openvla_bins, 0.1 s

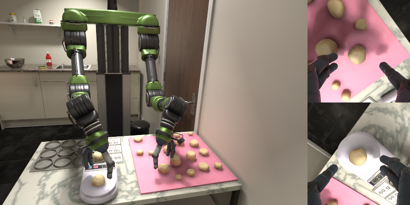R -200 241 701, -4 94 32, -84 -21 50, 88, tips 0 -53 145, 12 51 147, -12 52 147. L 41 243 827, -4 95 32, -60 23 -76, 87, tips 0 53 145, 12 -51 147, -12 -52 147. Base. Camera 563, 4 -95 -32

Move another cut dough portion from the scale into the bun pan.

128 128 128 128 128 128 178 128 128 128 128 128 128 128 128 128 128 128 128 128 128 128 176 128 128 128 128 128 128 128 128 128 128 128 128
